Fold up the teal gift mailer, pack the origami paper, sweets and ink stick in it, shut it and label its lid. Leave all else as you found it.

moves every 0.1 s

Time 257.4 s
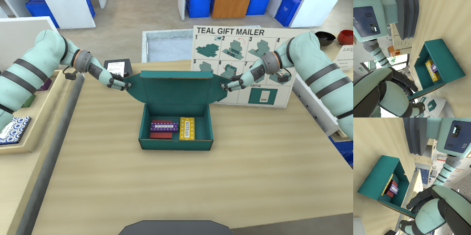C554 R541593354439562549437499423020t513524604i518555605m503558605e605577285 L459593356562563547439501579020t513476604i518444605m503442605e395573287 E500545

R491497491500504500500t500508498i500493498m500496499 L509497491500496500500t500492498i500506499m500504499
R496498493500503500500t499497501i500502501m500499501 L503498494500497500500t499503501i500499501m500501500
Lt500495499i500503499m500502499
Lt500504501i500498500m500500501
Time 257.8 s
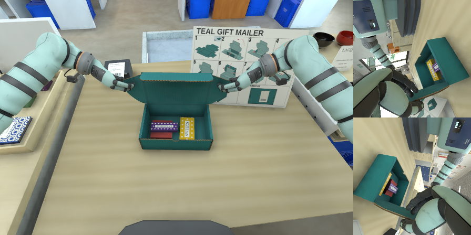C553 R539593354441562551434499425020t513524604i518555605m503557606e606578285 L460593355560563549436501577016t513474603i518446605m503444604e394574286 E500545

Rt500500501i500498500m500497500 Lt500501501i500502501m500502501
Rt500504500i500494500m500494499 Lt500499501i500502501m500504501
Rt500505500 Lm500505500
Rt500506500i500495500m500494500 Lt500495500i500506500m500506500
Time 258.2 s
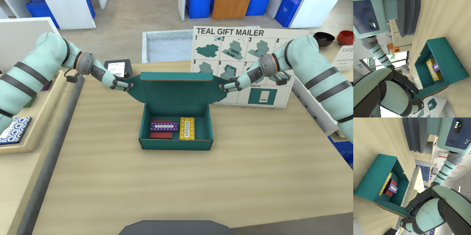C553 R539593353441562551434499425013t513526605i518551606m503552605e606578284 L460593355560563549436501577013t513474605i518448606m503447606e394574286 E500545

Rt501500500i500494500m500500499 Lt499500500i500506500m500501500
Rt500499500i500494500m500501500 Lt500501500i500506500
Ri500494500 Li500507500m500500499
Rt500507498i500496498m500498499 Lt501493498i500504498m500504498
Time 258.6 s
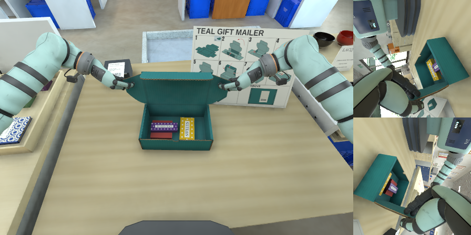C553 R539593353441562551434499425011t513525605i518545606m503553605e606578284 L460593355560563549436501577010t513474605i518455606m503448606e394574286 E500545

Rt502519494i499490495m500493498 Lt502481494i499511495m500508497
Rt503530487i499484491m500490496 Lt503471487i499516491m501512495
Rt504528486i498482490m501489495 Lt503471486i499517490m501513494
Rt504525487 Lt504474487i499517490
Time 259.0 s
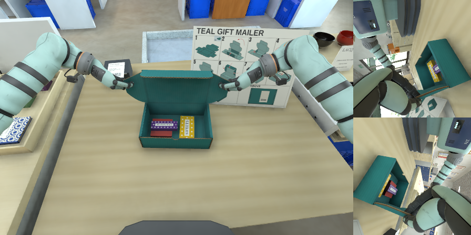C553 R539593353441562551434499425000t512533603i517543604m504550604e606578285 L460593355561563549437501577000t512468603i516458604m504452605e394574286 E500545

Rt504524488i499481490m501490496
Rm500490496 L500498498
Li499516491
hold
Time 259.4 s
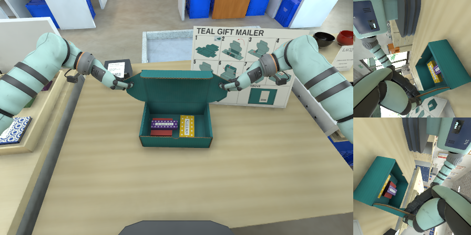C553 R539593353440562551434499424000t512533603i518542604m504549605e606578285 L460593355561563549437501577000t512468603i517458604m505452605e394574286 E500545

R500499495502503500500 L500498495502497500500
R498500488503507499500 L502499487503493500500
R496500481504510499500 L504500481504490500500
R493500479505511500500 L506500479505489500500
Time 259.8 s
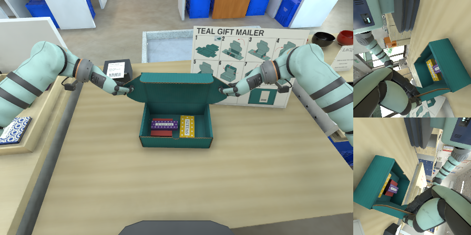C553 R538593348447560560426503432000t512533603i518542604m504547604e610581279 L461594349554560558428497570000t512468603i517458604m505453604e389577280 E500545

R491501480505511500500 L509501480505489500500
R489503482505511500500t504525487i498483490m500494496 L511502482505489500500
R487504484505512500500 L513503483505489499500m499506497
R485505485505512501500 L514504485505488499500t503474486m499504498
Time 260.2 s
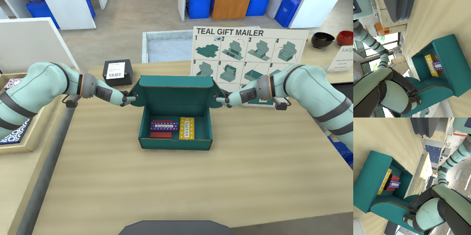C553 R534595342460555573415508448000t514533603i518543605m504544602e615585271 L466595343543555572417493555000t514467603i517458604m504456603e383580272 E500545

R484505487505511501500i498482489m500497499 L515504487505488499500
R484505489505511501500 L516504489505489498500
R484505492505510502500 L516504492505490498500t502476488i499519489m501503499
R484505494504509502500t502523488i498479488m500498499 L515504494504491498500
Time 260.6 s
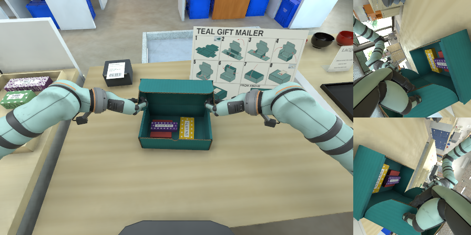C553 R527596338471548583408509463000t515535602i518544605m504544602e614590267 L472597339531548582409491540000t515465602i517455605m503456603e383583268 E500545

R488506494505508501500 L512505493505493499500e505514497
R493508492508504500500t500522489 L506507492508496500500t500479489i499522488e503515491
R496509491509501499500 L502508490509499500500
R497511490508500499500 L501510490509499501500
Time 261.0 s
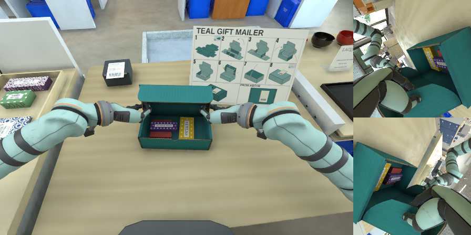C553 R525599334477537590405513470000t515535602i517544605m504543602e611598261 L474600335526538589406488533000t516465602i517455605m504457603e383589264 E500545

R498512490507500498500 L501511491508499502500
R498512491506501497500 L501510491507500502500
R499512492506501497500 L500511492506500502500
R499513492506500498500 L499512492506499502500
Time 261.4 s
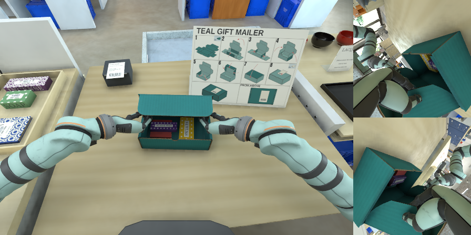C553 R525604331479528594405519473000t515535602i517545605m504543602e610604254 L474604332525529593406482530000t516465602i517455605m504457603e385596257 E500545

R501513492507501498500 L498512492507498503500t498479489i498523486m500502499
R502513493507501498500t499522489i498477487m500499500 L498512493507499503500
R502514494506501497500 L497512494507499502500
R502515494506501497500 L497513494506499502500
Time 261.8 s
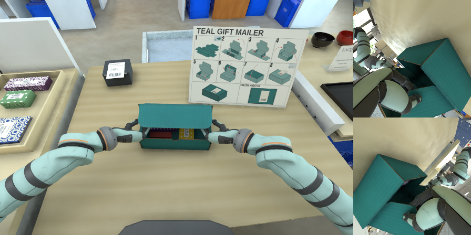C553 R526609328481518597406524477000t515535602i518545605m504543603e609608246 L472609329522518596406476526000t516465602i518455605m504457603e386601249 E500545

R501512495505501498500 L498510496505499502500
L500505498t497479489i498523487m500501499
R500503499
L500500500
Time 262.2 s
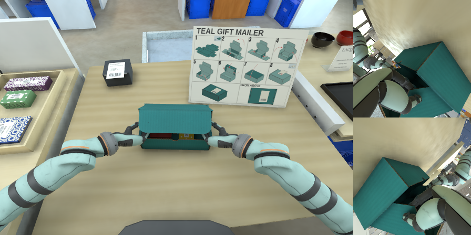C553 R527611327482514597406525479000t515535602i518545605m504543603e608610242 L472611328521515597407474525000t515465602i517455605m504457603e387604246 E500545

Rt499521489i498477486m500499499
Rt499511495i499488494
Rt501500500i500500501m500500501 Lt497480489i498524486m500501500
Rt500499500i500501500m500501500
Rt500499500i500502500m500502500
Rt500499500i500503500m500503500
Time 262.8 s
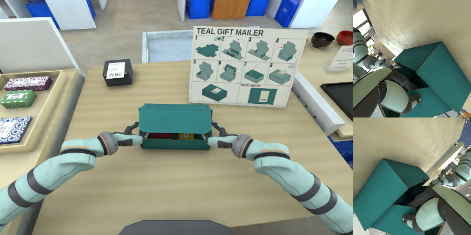C553 R527611327482515597406525479001t514531603i518546606m504544603e608610242 L472611329521515597407474524000t515465602i518455605m504457603e387603246 E500545

Rt500499499i500503499m500504500
Rt500498499i500503499 Lt496479490i498523487
hold
R501499493t500494500i500508500m500505501
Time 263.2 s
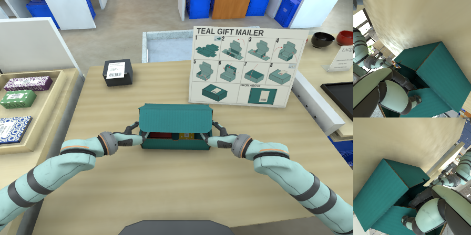C553 R527611327482515597406526479007t514529602i518549605m504548603e608610242 L472611329521515597407474525000t514465602i517455605m504457603e387603246 E500545

R501498480t500492502m500506502
R507495476497501501500t499491502i500507501m500508502
R520493481493503504500t499495502m500506502 Lt497479489i498523486
R526491491489504506500t499496501i500504500m500506501
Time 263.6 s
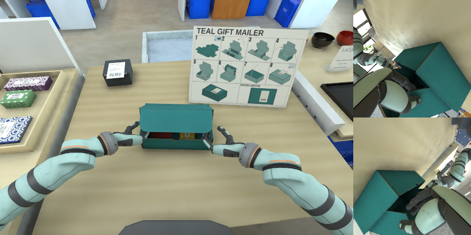C553 R531610319484520597405522479023t513520604i518557605m504555605e612608234 L472611329521515597407474525000t514465603i517455605m504456603e387603246 E500545

R524489501487505508500i500503500e516485499
R518489507486506508500t500497500i500504500m500505500e509490506
R511488508485506508500t500498500
R507487508485506508500t500497500i500504500m500504500
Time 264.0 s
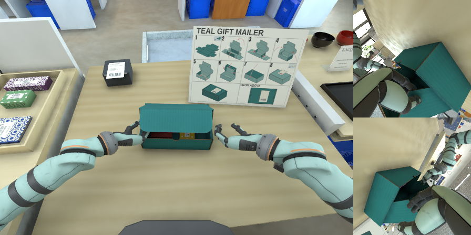C553 R539606321488539591401506484030t513518605i518561605m504561605e617602236 L472611329521515597407474525000t514465603i518455605m504456603e387603246 E500545

R506487508485507508500
R506487509486506508500t500496500i500503500m500503500
R506487509486506508500i500502500
R506487508485506508500t500496500i500503500m500503500
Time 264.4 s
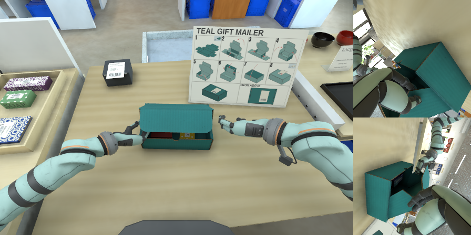C553 R542601325490558581401491495037t513515605i518564605m504564605e619597244 L472611329521515597406474524000t514465603i518455605m504456603e387603246 E500545

R506487508485506508500
R506488509486506508500t500497500i500504500m500504500e503488516
R506488509486506508500e502489516 Lt496479489m500501500
R506487508485506507500t500497500i500503500m500504500e503486516
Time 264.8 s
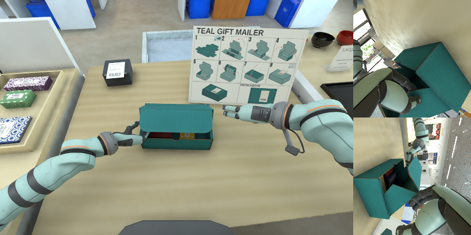C553 R544597328489574566403479507044t513512605i518568605m504568605e621591251 L472611328521515597406474524000t514465603i518455605m504456603e387603246 E500545

R506487508485506508500t500497500i500502500
R501488506488508508500
R493489501490512506500i500501500
R489489499491514505500i500501500
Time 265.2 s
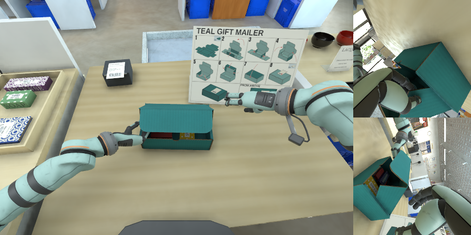C553 R544593330488585552408472526048t513509605i518569605m504570605e621587257 L472611328521515597406474524000t513466603i518455605m504456604e387603246 E500545

R487489498491514506500
R487489498491514506500t500499500
R487489498491515506500
R488489498491515506500i500501500
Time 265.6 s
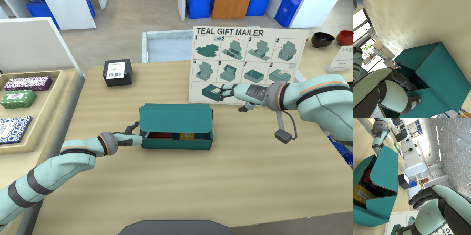C553 R539589330491590542419469550049t513508605i518570605m504570605e619585265 L472611328521515597406474524000t513465603i518455605m504456604e387604246 E500545

R488489498491514506500
R488489498491514506500m500501500
R488489498491514506500
R485491498491514505500 Li497524485m499500500
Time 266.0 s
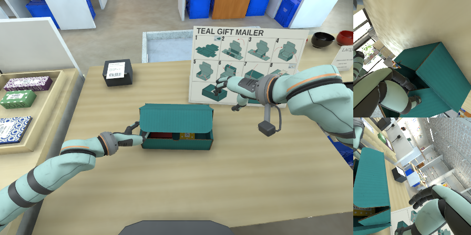C553 R534584329491595531435471570050t513508605i518571605m504571605e614581274 L472611328521515597406474524000t513465603i518455605m504456604e387604246 E500545

R482494498491514505500e481495525
R478497498491514506500
R475500498491514506500
R474502498491515506500
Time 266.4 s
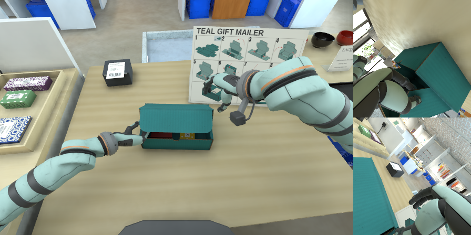C553 R524584328489597519454478586050t513508605i518571605m504571605e605579286 L472611328521515597406474524000t513465603i518455605m503456604e387604245 E500545

R474502498491515506500
R474502497491514506500
R474502498491514506500
R475504498491514506500 Lt497489495i499513494
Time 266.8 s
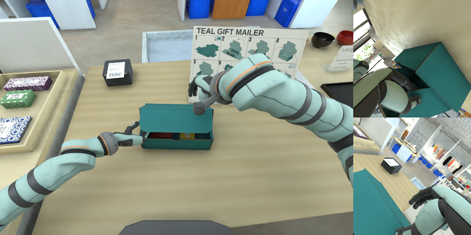C553 R512586327483598508477488597050t513508605i518571605m504571605e593576295 L472611328521515597406474524000t513465603i518455605m503456604e387604245 E500545

R476506498491514506500 Lt500501500i500501500
R479511499491514505500 Li499499500m500499500
R484518499492513505500e481510504 Lt500501500i498499500m500498500
R490517499494510504500 Lt500501500i499498499m500497500
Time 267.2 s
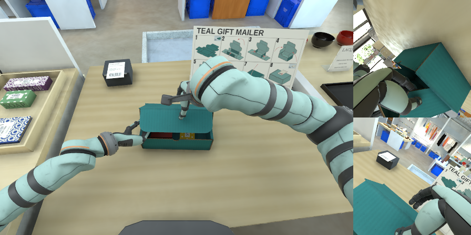C553 R502591327476597499499501600050t513508605i518571605m504571605e583576299 L472611328521516596407474525001t514468603i518453606m503455604e387604245 E500545

R496507499 Lt500502500i500498499m500496500
R500500499 Lt500508501i500492500m500492501
Lt499509501i500491500m500492501
Lt499506501i500494500
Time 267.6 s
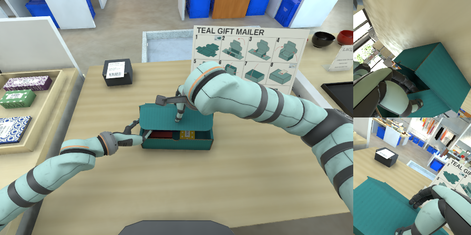C553 R501593327475597498502503600051t513508605i518571605m504572605e581577299 L472611328521516596407474525013t513473604i518447605m503448604e387603245 E500545

L500499496t499504501m500496501
Rm499499500 L499498484i500499500
L497496475499499500500t500503500i500498500m501497500
L487494480494498500500m501497500
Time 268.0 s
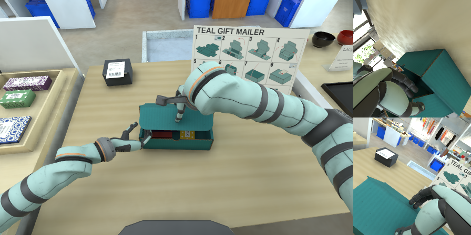C553 R501593326475597498502503600051t513508605i518571605m503572605e582577299 L471611322520517596406474524021t512477604i518444605m503444605e386604240 E500545

L479492489488497499500t500503500i500498500
L476491500484496500500e481473507
L478491508483495500500t500500501e484472516
Rm500498500 L486490514483495500500e489473526
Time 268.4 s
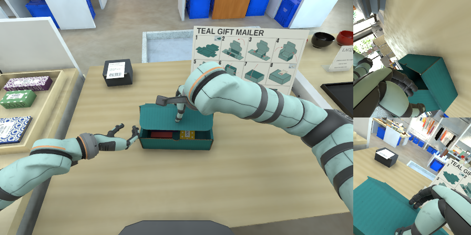C553 R501594327475597498502503600051t513508605i518571605m503572605e582577299 L461608321515538591405480524025t512480605i518442605m504442605e378593242 E500545

L492490518482495500500t500499500i500499500e495477533
L494491520482495500500i500501500m500501500
Rm501498500 L495491520483495499500t500498499i500502500m500502500
L495490520483495499500t501494499i500502500m500501500
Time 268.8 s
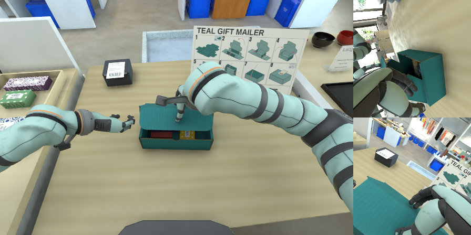C553 R501594327475597498502503600050t513508605i518571605m503571605e582577299 L457606330509561579403487521023t512479605i518442605m504443605e376583256 E500545

L496491520482496500500t501489497i500505499m500502499
L500492521482496500500t500499500i500501500m499500500
L505492524483495500500t500493498i499505499m500503499
L515494528483495500500t499505502i500499501m500501501
